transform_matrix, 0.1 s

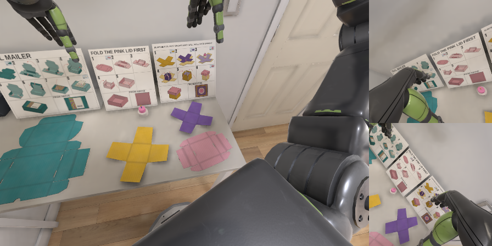R 401 -288 1237, 0 0 -100, 100 0 0, 96, tips 15 -12 123, 21 106 124, 4 106 125, -13 107 122, -28 104 102. L 591 18 1189, 0 0 -100, -100 0 0, 96, tips 15 12 123, 21 -106 124, 4 -106 125, -13 -107 122, -28 -104 102. Base. Head -31 52. Camera 89 -40 1364, 52 -32 -79, -52 -85 0
right matrix: 0.000 1.000 -0.003 0.401 1.000 0.000 0.001 -0.288 0.001 -0.003 -1.000 1.237; gripper: 0.096; thumb: 0.015 -0.012 0.123; index: 0.021 0.106 0.124; middle: 0.004 0.106 0.125; ring: -0.013 0.107 0.122; little: -0.028 0.104 0.102
left matrix: 0.001 -1.000 -0.004 0.591 -1.000 -0.001 0.000 0.018 0.000 0.004 -1.000 1.189; gripper: 0.096; thumb: 0.015 0.012 0.123; index: 0.021 -0.106 0.124; middle: 0.004 -0.106 0.125; ring: -0.013 -0.107 0.122; little: -0.028 -0.104 0.102
base: 0.000 0.000 0.000
head: -0.548 0.905

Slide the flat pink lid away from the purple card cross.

right matrix: 0.000 1.000 -0.004 0.402 1.000 0.000 0.001 -0.286 0.001 -0.004 -1.000 1.237
left matrix: 0.000 -1.000 -0.004 0.592 -1.000 0.000 0.000 0.020 0.000 0.004 -1.000 1.189
base: -0.014 -0.012 -0.024
